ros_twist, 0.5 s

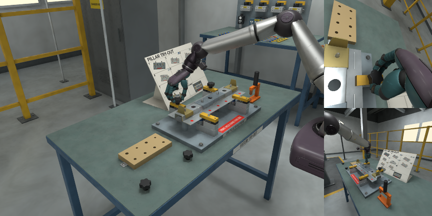R 659 135 108, -1 -1 -100, 50 87 -2, 29, tips 14 24 124, 23 67 125, 6 70 125, -9 40 60, -21 40 54. Base. Camera -56 916 591, 65 -62 -45, -70 -71 -4

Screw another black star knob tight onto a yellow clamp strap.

twist: {linear: {x: 0.000, y: 0.001, z: 0.000}, angular: {x: 0.00, y: 0.00, z: -1.50}}
gripper: {position: 0.012}
thumb: {thumb_x: 0.005, thumb_y: 0.000, thumb_z: 0.001}
index: {index_x: 0.000, index_y: 0.000, index_z: 0.000}
middle: {middle_x: 0.000, middle_y: 0.000, middle_z: 0.000}
ring: {ring_x: -0.002, ring_y: 0.003, ring_z: -0.003}
little: {little_x: -0.001, little_y: 0.002, little_z: -0.002}
cmd_vel: {linear: {x: 0.000, y: 0.000}, angular: {z: 0.000}}
